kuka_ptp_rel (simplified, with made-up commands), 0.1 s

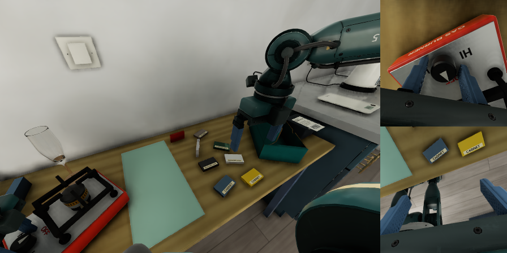R joints -4 129 21 128 -50 77 -138, 310 -277 260, 0 0 -100, 0 -100 0, 110. L joints 108 78 -117 126 -93 79 -42, 346 320 76, 1 -1 -100, 100 0 1, 48. Torso joints 449. Base. Camera 112 -29 492, 78 -27 -57, -33 -94 0

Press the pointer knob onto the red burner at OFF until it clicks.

L: GRIP(49.4)
